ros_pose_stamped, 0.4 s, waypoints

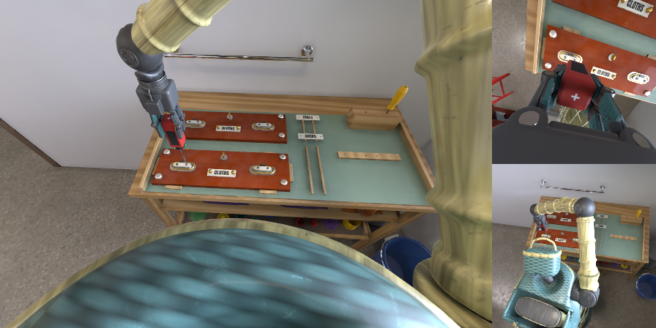R 503 328 242, 0 1 -100, 16 -99 -1, 42. Base. Camera 120 16 699, 55 13 -82, 22 -97 0
pose: {position: {x: 0.5035, y: 0.3280, z: 0.2417}, orientation: {x: -0.997, y: -0.079, z: 0.002, w: 0.006}}
gripper: {position: 0.0416}
base: {forward: 0.0000, left: 0.0000, turn_left: 0.000}

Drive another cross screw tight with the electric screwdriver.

pose: {position: {x: 0.5044, y: 0.3274, z: 0.2351}, orientation: {x: -0.997, y: -0.079, z: 0.001, w: 0.006}}
gripper: {position: 0.0316}
